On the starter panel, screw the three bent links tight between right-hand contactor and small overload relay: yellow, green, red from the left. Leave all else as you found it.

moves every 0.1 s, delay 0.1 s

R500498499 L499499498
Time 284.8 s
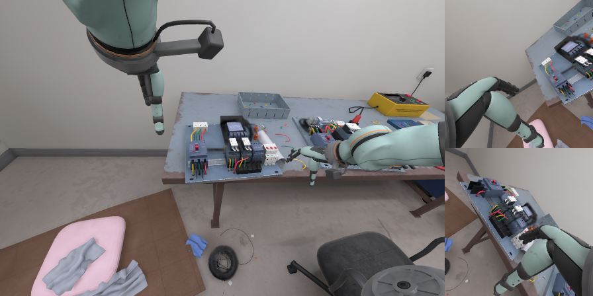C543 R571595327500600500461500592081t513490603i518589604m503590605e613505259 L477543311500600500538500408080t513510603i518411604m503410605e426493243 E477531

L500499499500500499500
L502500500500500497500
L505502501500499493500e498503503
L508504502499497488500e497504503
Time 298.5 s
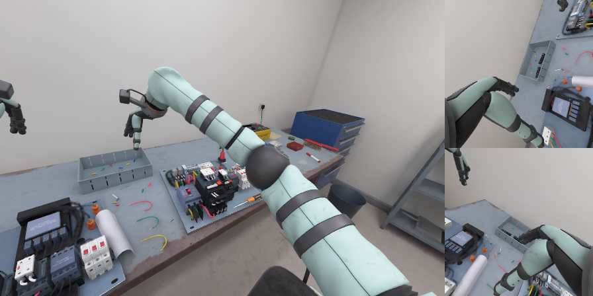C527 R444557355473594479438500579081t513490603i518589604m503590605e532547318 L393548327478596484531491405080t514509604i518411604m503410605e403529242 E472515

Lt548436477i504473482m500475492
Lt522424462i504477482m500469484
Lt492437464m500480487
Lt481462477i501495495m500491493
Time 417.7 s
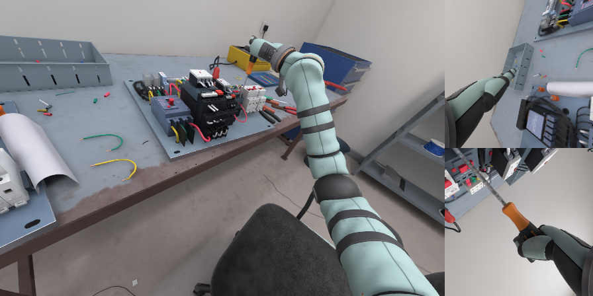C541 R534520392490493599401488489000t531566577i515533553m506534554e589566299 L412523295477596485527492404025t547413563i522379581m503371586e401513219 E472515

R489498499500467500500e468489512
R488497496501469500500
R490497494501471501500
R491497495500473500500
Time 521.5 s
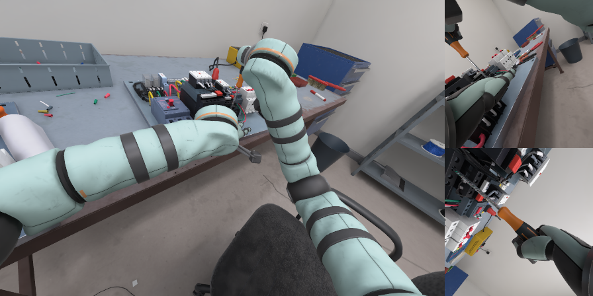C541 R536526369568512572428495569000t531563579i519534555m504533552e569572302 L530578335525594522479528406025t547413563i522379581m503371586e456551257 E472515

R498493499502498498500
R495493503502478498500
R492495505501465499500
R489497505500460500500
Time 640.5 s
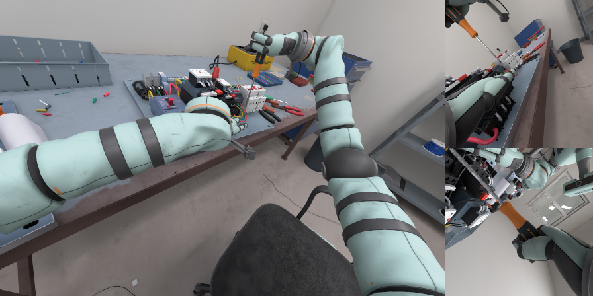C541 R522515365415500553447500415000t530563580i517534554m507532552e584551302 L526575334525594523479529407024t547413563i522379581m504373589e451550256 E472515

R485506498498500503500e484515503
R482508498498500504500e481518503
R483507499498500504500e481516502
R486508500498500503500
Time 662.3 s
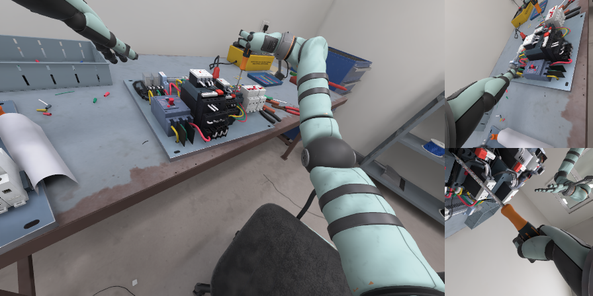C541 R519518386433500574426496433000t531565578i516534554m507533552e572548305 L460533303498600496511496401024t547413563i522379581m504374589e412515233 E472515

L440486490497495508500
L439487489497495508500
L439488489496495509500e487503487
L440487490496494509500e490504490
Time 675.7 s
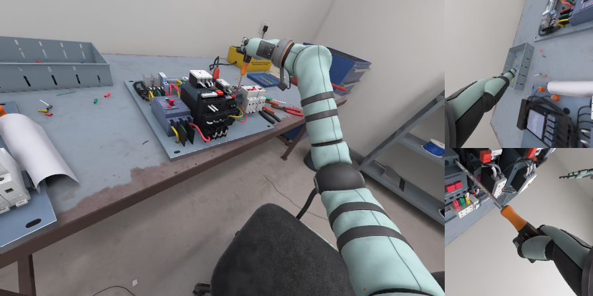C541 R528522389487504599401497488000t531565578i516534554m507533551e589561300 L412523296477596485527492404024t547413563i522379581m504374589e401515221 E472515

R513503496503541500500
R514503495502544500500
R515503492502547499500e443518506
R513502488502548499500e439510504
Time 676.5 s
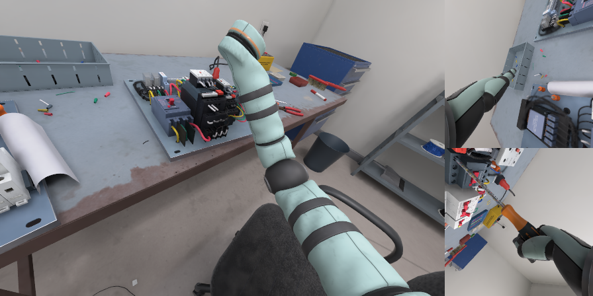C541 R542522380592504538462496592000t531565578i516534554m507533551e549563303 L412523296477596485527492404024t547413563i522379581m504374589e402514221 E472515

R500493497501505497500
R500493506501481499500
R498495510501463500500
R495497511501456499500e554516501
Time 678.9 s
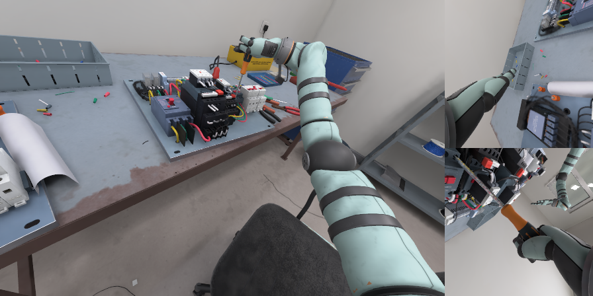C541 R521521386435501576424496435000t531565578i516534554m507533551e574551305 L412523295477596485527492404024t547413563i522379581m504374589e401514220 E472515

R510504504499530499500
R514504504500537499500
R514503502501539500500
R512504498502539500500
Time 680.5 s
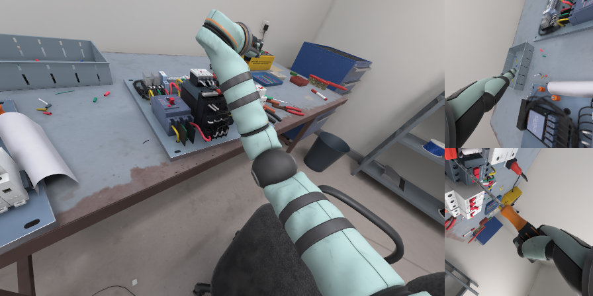C541 R541520379593502537463497593000t531565578i516534554m507533551e551562302 L412523295477596485527492404024t547413563i522379581m504374589e402514220 E472515

R496497511501456500500e555516501
R493498512500454500500
R490499511500454499500
R488499508500454500500
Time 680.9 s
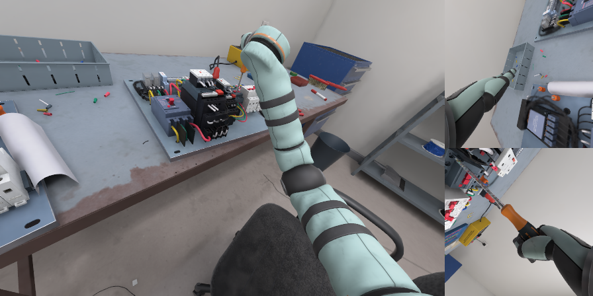C541 R536520386550501586414497550000t531565578i516534554m507533551e574567302 L412523295477596485527492404024t547413563i522379581m504374589e401514220 E472515

R487498504500455500500
R487498502499456500500e537479493
R489497501499458501500e510488499
R490497501499459502500e481496506
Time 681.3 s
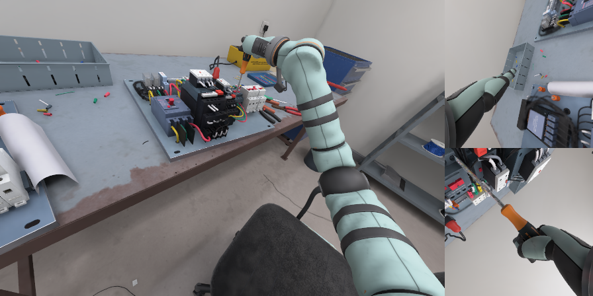C541 R528521388489503599401497489000t531565578i516534554m507533551e589561300 L412523295477596485527492404024t547413563i522379581m504374589e401514220 E472515

R488498498500459501500
R486497494501461501500
R488496492501467501500
R493496493501481501500
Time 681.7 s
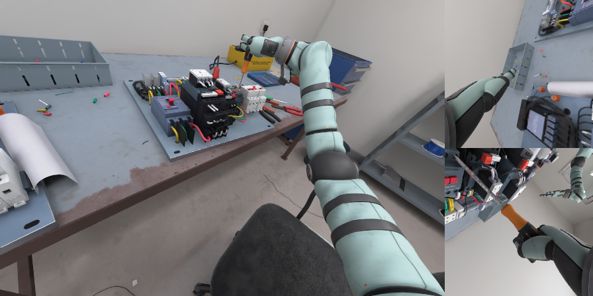C541 R522520387437501578422496437000t531565578i516534554m507533551e575551304 L412523295477596485527492404024t547413563i522379581m504374589e401514220 E472515

hold
hold
hold
hold
hold
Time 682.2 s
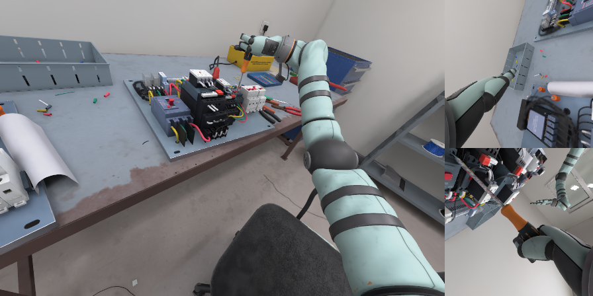C541 R521520386433501575425496434000t531565578i516534554m507533551e574549304 L412523295477596485527492404024t547413563i522379581m504374589e401514220 E472515

hold
R500499498
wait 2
R500501497
R500503497
R500503497
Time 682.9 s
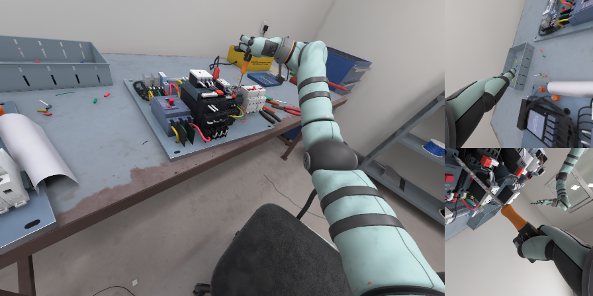C541 R521521386433501575425496434000t531565578i516534554m507533551e574550304 L412523295477596485527492404024t547413563i522379581m504374589e401514220 E472515

R501503498500502500500
R506504502499516499500
R511504505499531499500
R513504504500537500500
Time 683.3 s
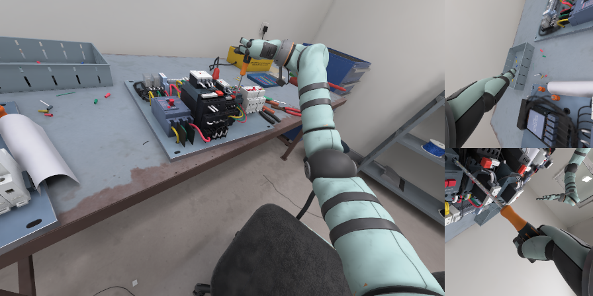C541 R524522388453504588412496453000t531565578i516534554m507533551e581558303 L412523296477596485527492404024t547413563i522379581m504374589e401515221 E472515

R514504501502538500500
R512504499502537500500
R510504497503537499500
R511504496503540499500
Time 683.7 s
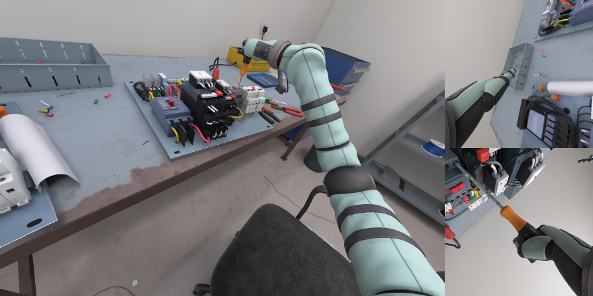C541 R530522389506504600400497506000t531565578i516534554m507533552e590562300 L411523296477596485527492404024t547413563i522379581m504374589e401515221 E472515

R514504495502543500500
R515504494502546500500
R513503490502548499500
R511503487502549498500
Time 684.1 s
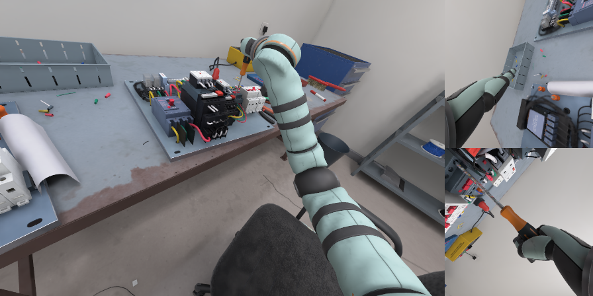C541 R538522385564504577423496564000t531565577i516534555m507534553e570567303 L411524296477596485527492404024t547413563i522379581m504374589e401515221 E472515

R508503485502550497500
R505503484501547497500
R501503488501531496500
R500503494501514496500
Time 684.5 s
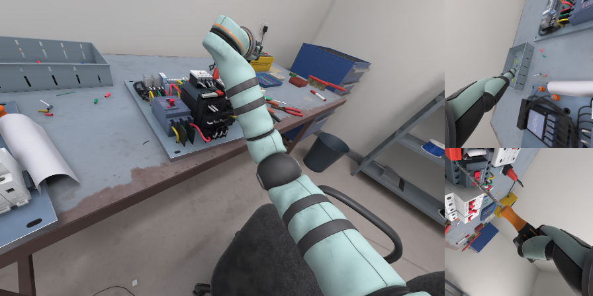C541 R541522378596504528472496596000t531565577i516534555m507534553e548562303 L412523296477596485527492404024t547413563i522379581m504374589e402515221 E472515

hold
hold
R501496501499498497500
R501490503499493497500
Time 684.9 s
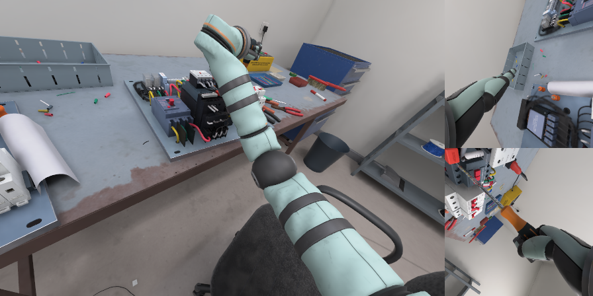C541 R541521378596503528472496596000t531565577i516534554m507533552e548562303 L412523296477596485527492404024t547413563i522379581m504374589e402515221 E472515

R501488505500483498500
R500490505500473500500
R499493506500468500500
R498495507500467500500
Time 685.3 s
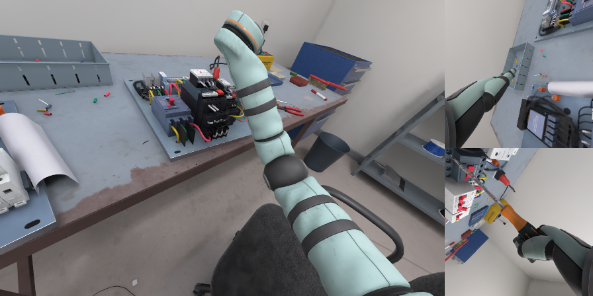C541 R540518381580502560441496580000t531565577i516534554m507533552e560565303 L412523295477596485527492404024t547413563i522379581m504374589e401514220 E472515

R496496507500467500500e544503499
R495496506500467500500
R494497505500467500500
R494497504500466500500
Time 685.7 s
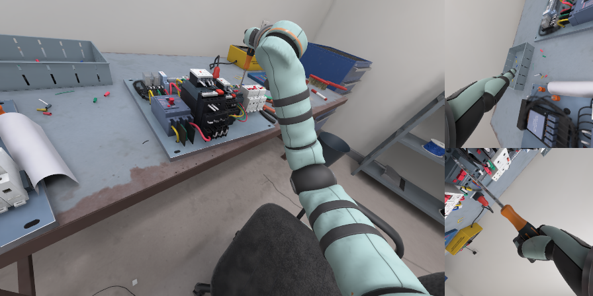C541 R536517385543501590410497543000t531565577i516534554m507533552e578565302 L412523295477596485527492404024t547413563i522379581m504374589e401514220 E472515

R494497504500466500500
R495497503500466501500
R495498501499466501500e518486496
R495497500499467501500e500491501
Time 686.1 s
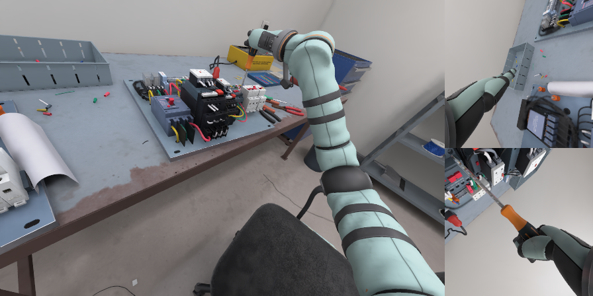C541 R532517387494502600400497494000t531565577i516534554m507533552e591559299 L412523295477596485527492404024t547413563i522379581m504374589e401514220 E472515

R494496499500467501500
R493497498500467501500
R492497496500466501500
R492496494501468501500
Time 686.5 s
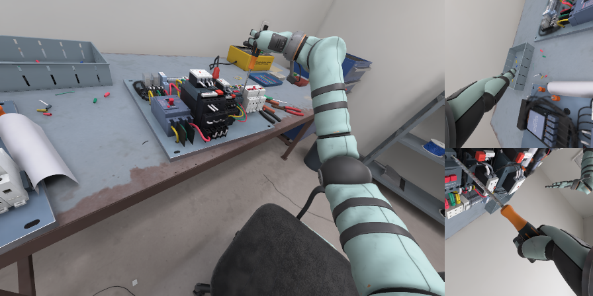C541 R528516387447502585415496447000t531565577i516534554m507533552e582553303 L412523295477596485527492404024t547413563i522379581m504374589e401514220 E472515

R494496493501480501500
hold
hold
hold
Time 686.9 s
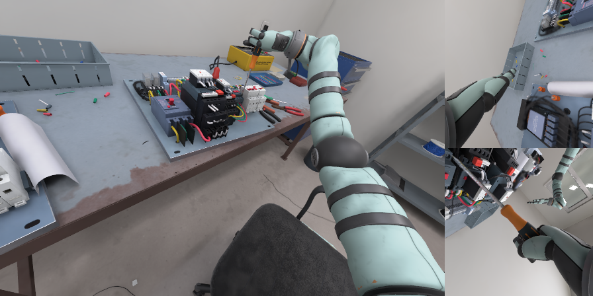C541 R526516385433501574426496433000t531565577i516534554m507533552e576546304 L412523295477596485527492404024t547413563i522379581m504374589e401514220 E472515

Rt502497506i502502499m497501503
Rt514483514i503504499m495502505
Rt519469517i504505498m495504506
Rt520468511m496505504
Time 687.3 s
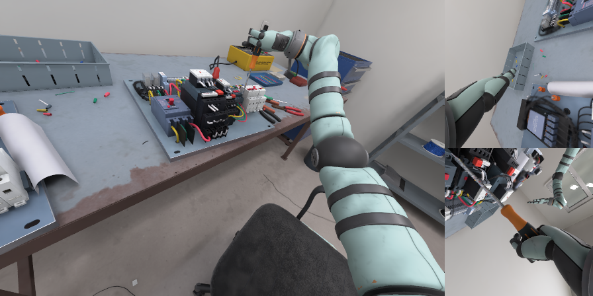C541 R526516385433501574426496433000t542551590i518534556m503534557e576546304 L412523295477596485527492404024t547413563i522379581m504374589e401514220 E472515

Rt521465503i502504495m499504500
Rt521456494i500503494m502502496
R500498497t520465490i498502492m505501492
Rt518478485i497502490m505501489
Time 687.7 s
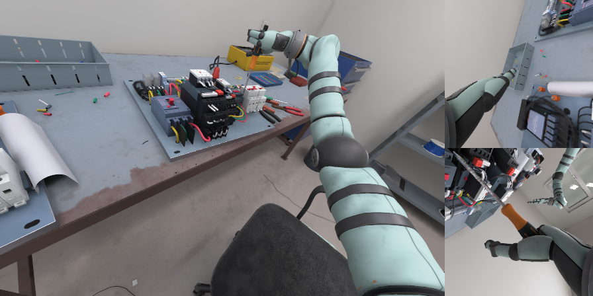C541 R526516385433501575426496433017t568505591i518534555m503534556e576546304 L412523295477596485527492404024t547413563i522379581m504374589e401514220 E472515

Rt516492484i496503491m506503489
Rt514500484m505504491
Rt510501489i499505496m503506495
Ri501506499m501507499
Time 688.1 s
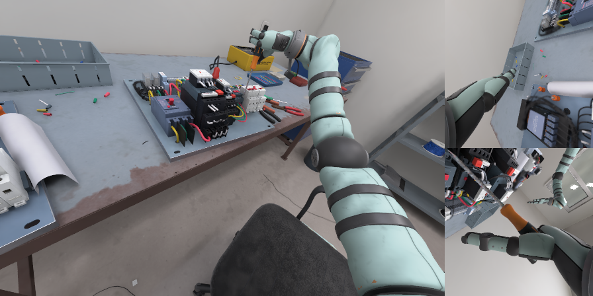C541 R526516385433501575425496433021t586498572i515532551m507532550e577546304 L412523295477596485527492404024t547413563i522379581m504374589e401514220 E472515

Rt500509500i503505503m497503506
Rt495522505i504507503m496505507
Rt491532508i503508501m496505507
Rt484540507i502506498m497505503
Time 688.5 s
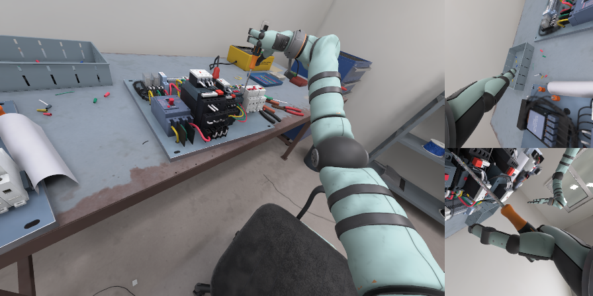C541 R526516385433501575425496433006t583517575i519536558m503535558e576546304 L412523295477596485527492404024t547413563i522379581m504374589e401514220 E472515

Rt478540501i501503494m498502497
Rt472538494i500501491m500500492
Rt474528490
Rt480518489m501501495
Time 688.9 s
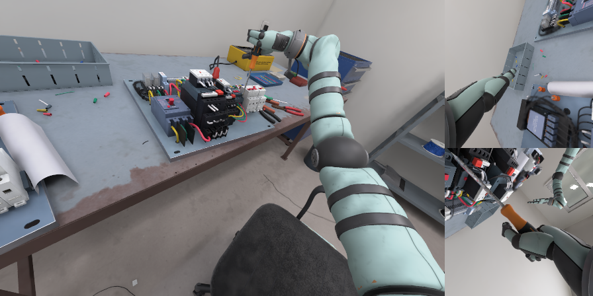C541 R526516385433501575425496433000t556561576i518535555m502534555e576546304 L412523295477596485527492404024t547413563i522379581m504374589e401514220 E472515

Rt478514489
Rt476513489m500503498
Rt474512491
Rt474512489
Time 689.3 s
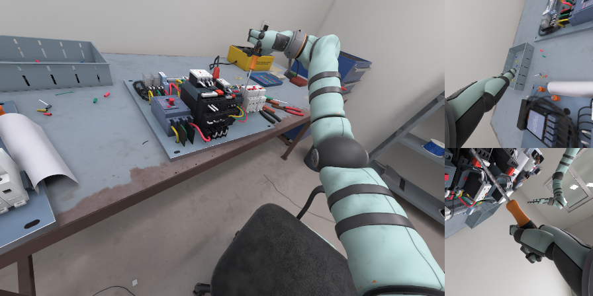C541 R526516385433501575425496433000t545566572i519535555m503533555e576546304 L412523295477596485527492404024t547413563i522379581m504374589e401514220 E472515

hold
Rt494508491
hold
hold
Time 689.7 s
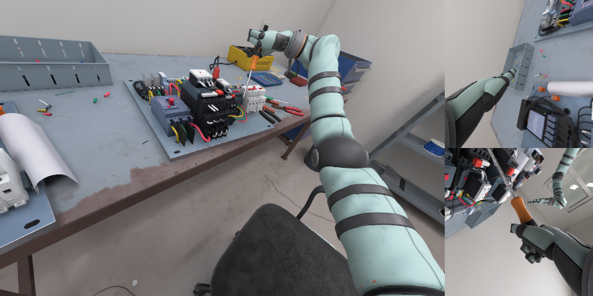C541 R526516385433501575425496433000t548566571i519535555m503532556e576546304 L412523295477596485527492404024t547413563i522379581m504374589e401514220 E472515

Rt491509490
Rt489510489
Rt487511488
hold
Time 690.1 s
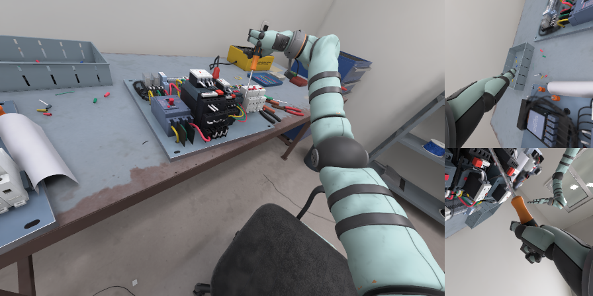C541 R526516385433501575425496433000t549568566i519535555m503532556e576546304 L412523295477596485527492404024t547413563i522379581m504374589e401514220 E472515

hold
R497496497507500500500
R494495497515500501500
R492495497517500502500
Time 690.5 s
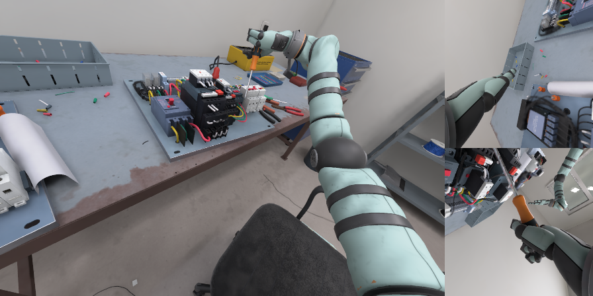C541 R525515385433493574426502433000t549569565i519535555m503532556e576548304 L412523295477596485527492404024t547413563i522379581m504374589e401514220 E472515

R492497497516501503500
R493501498512501502500
R495505500507500501500
R497503499
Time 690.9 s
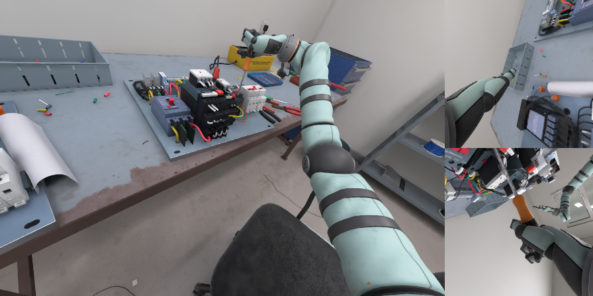C541 R522515385434478572425512435000t549569565i519535555m503532556e574552304 L412523295477596485527492404024t547413563i522379581m504374589e401514220 E472515

R499500498501500500500
hold
hold
hold
R500499498501500499500
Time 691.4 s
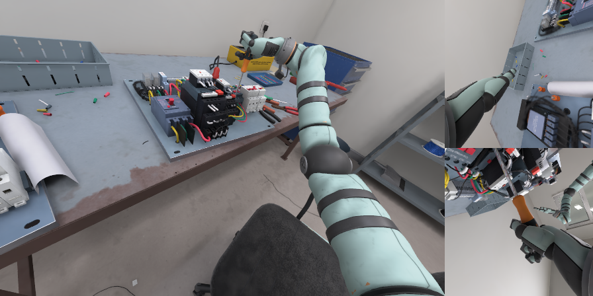C541 R521516385434477572425513435000t549568565i519535555m503532556e574553304 L412523295477596485527492404024t547413563i522379581m504374589e401514220 E472515

R499499498502500498500
R499498498502500498500
hold
hold
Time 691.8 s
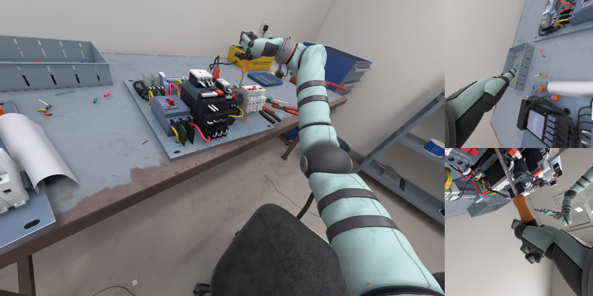C541 R521516385434477571425516435000t549569565i519534555m503532556e573552304 L412523295477596485527492404024t547413563i522379581m504374589e401514220 E472515

hold
hold
hold
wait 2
R500496498
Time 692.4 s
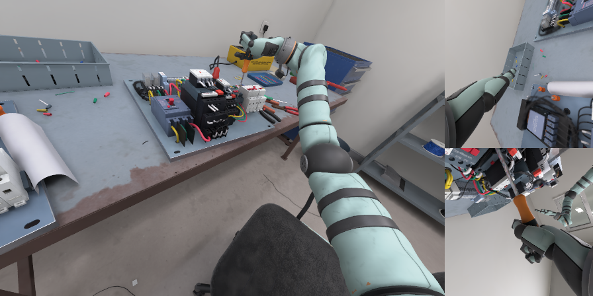C541 R521516385434477571425516435000t549570564i519534555m502532556e573552304 L412523295477596485527492404024t547413563i522379581m504374589e401514220 E472515

R500495498
R500497497501500502500
R501499497501500503500
hold
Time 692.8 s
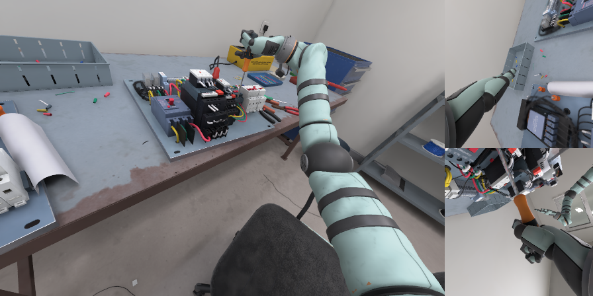C541 R521515385434475571425515435000t550570564i519534554m502532556e573553304 L412523295477596485527492404024t547413563i522379581m504374589e401514220 E472515

R500499498500500501500
hold
hold
R500498498500500501500
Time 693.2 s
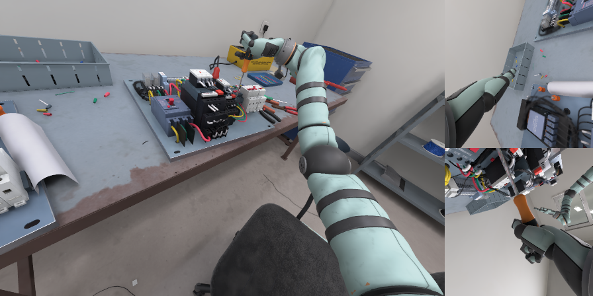C541 R521515385434474571425514435000t549569564i519534554m502532556e573553304 L412523295477596485527492404024t547413563i522379581m504374589e401514220 E472515

R500498498501500502500
hold
hold
R500497497
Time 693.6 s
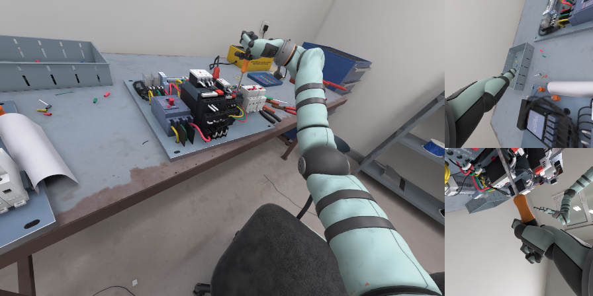C541 R521515385435472571425513436000t549570564i519534554m502532556e573554304 L412523295477596485527492404024t547413563i522379581m504374589e401514220 E472515

hold
hold
R501499499
hold
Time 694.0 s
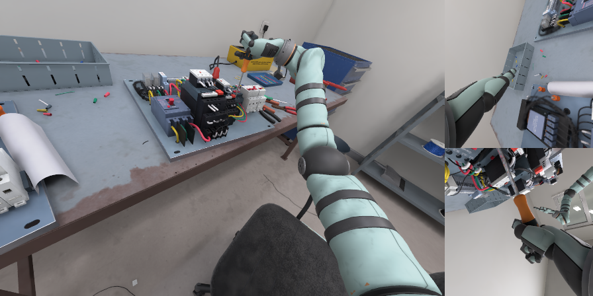C541 R521515385435472571425513436000t549570564i519534554m502532556e573554304 L412523295477596485527492404024t547413563i522379581m504374589e401514220 E472515

R501499498
hold
hold
hold
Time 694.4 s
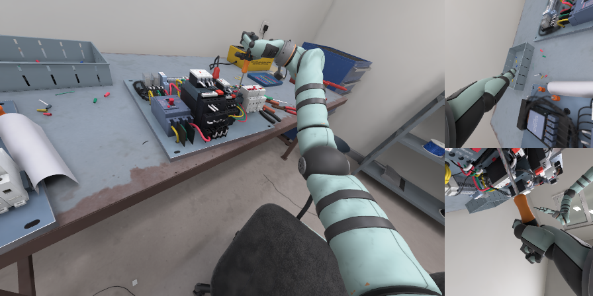C541 R522516386435472571425513436000t550570564i519534554m502532556e573554304 L412523295477596485527492404024t547413563i522379581m504374589e401514220 E472515

R500496498
R500495498
R499497497
R499499496500500501500
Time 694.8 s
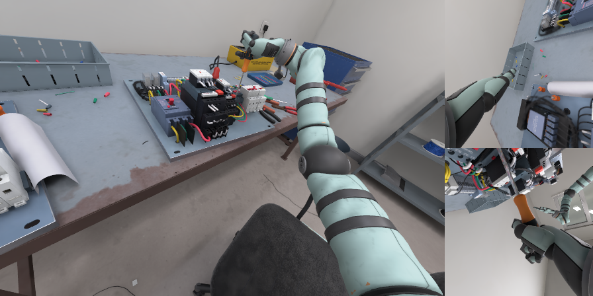C541 R522515386435472571425513436000t549570564i519534554m502532556e573553304 L412523295477596485527492404024t547413563i522379581m504374589e401514220 E472515

R499499497
hold
hold
hold
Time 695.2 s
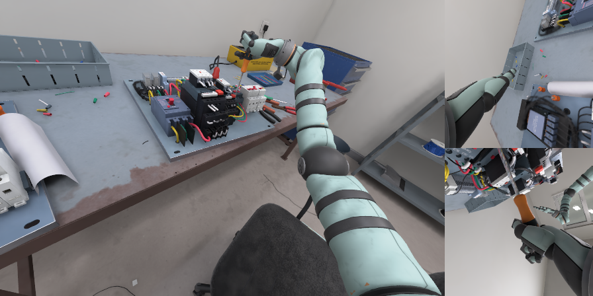C541 R521515385435472571425512436000t549570564i519534554m502532556e573554304 L412523295477596485527492404024t547413563i522379581m504374589e401514220 E472515

R501498498
R501498499
R501499499
hold
hold
